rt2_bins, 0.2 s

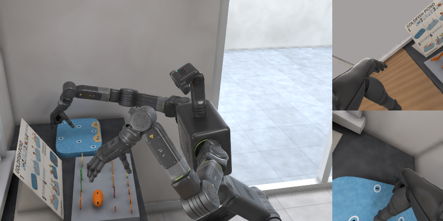R 661 -435 92, -23 8 -97, 92 -31 -25, 72, tips 15 -12 123, 15 106 124, 6 44 75, -10 40 66, -21 39 60. L 457 378 370, 0 0 -100, -100 0 0, 96, tips 15 12 123, 21 -106 124, 4 -106 125, -13 -107 122, -28 -104 102. Base. Camera 500 1346 1089, -20 -87 -46, -98 20 3

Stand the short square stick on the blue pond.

0 130 127 118 128 128 128 64 128 128 128 128 128 128 128 128 128 128 128 128 128 128 128 128 129 128 128 128 128 0 128 128 128 128 128 128 128 128 128 128 128 128 128 128 128 128 128 128
